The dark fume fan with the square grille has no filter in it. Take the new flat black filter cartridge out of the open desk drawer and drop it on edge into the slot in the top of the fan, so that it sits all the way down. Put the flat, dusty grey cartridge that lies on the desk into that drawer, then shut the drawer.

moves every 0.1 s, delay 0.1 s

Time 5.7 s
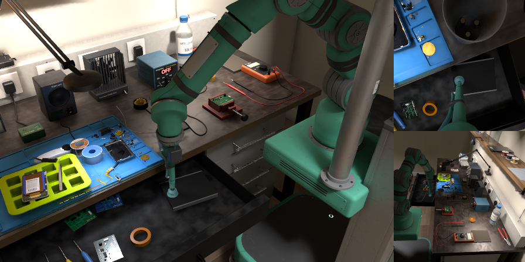C537 R485700443500600500591500542000e552560465

R508461492
R506451496501503500500
R504445501502507501500
R502441509503511502500
R500441515505514504500
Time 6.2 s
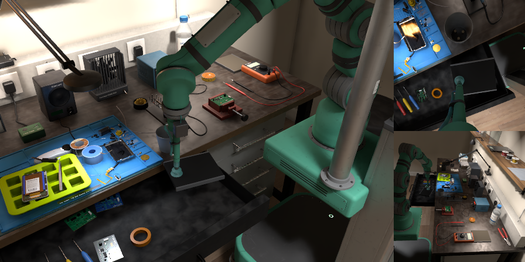C537 R488678440498600501593501537000e565549467

R498442521507517506500
R495445526508519508500
R490448531509520510500
R486452535510520512500
R482455539510520514500
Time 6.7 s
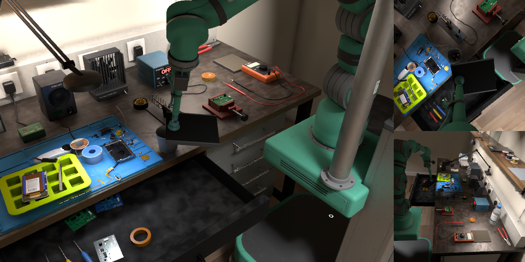C537 R486648452487598515599513506000e581540473

R479459543509520516500
R476462547509520517500
R473465550509519518500
R471469550508518520500
R470473551508517521500
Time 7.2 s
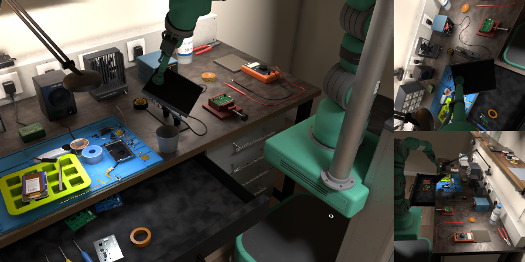C537 R473623479467585542584546472000e587538476

R469477551508515521500
R468481551508513521500
R466483551508510521500
R466486552508508520500
R466489552509507520500
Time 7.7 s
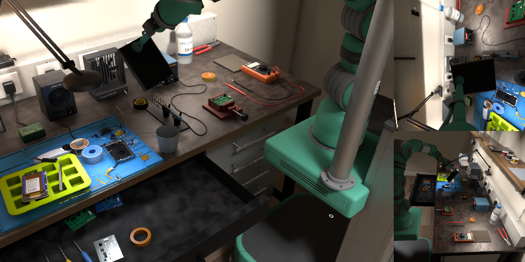C537 R456612507452562562551577463000e584539479

R465491551510506520500
R465493550511504518500
R466496549512502516500
R466498546513501515500
R467500544514500514500
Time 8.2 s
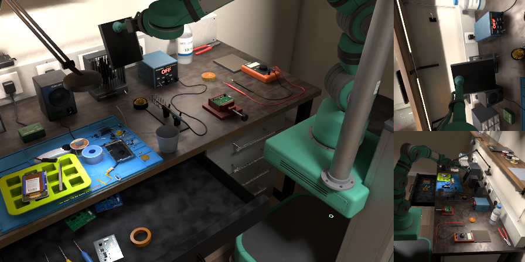C537 R437607534442531576520595477000e571546482

R469502542514500512500
R472504538513499511500
R478505530510499508500
R485504522506499505500
R491502514503500502500
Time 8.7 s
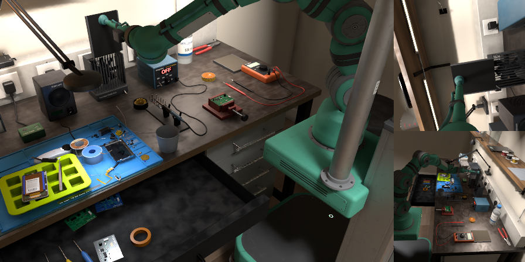C537 R423608553439504579502600497000e554559488

R496502508
hold
R500501502500500500500
hold
hold
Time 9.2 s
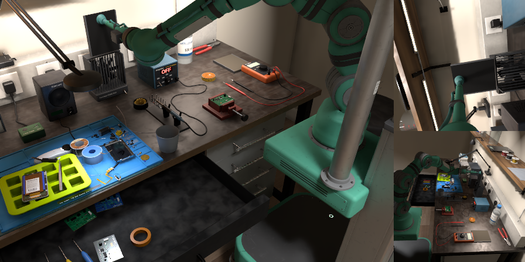C537 R420609556439500579500600500000e551562489

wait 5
R499502501
R499504501500500501500
R499507501
R500509500
R500514500
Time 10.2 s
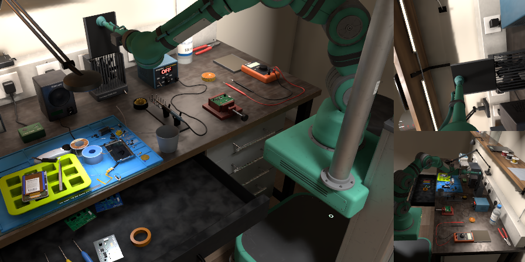C537 R420611556439500579500600500000e550563489

R500519501
R500526502
R500531502
R500534501
R500534501
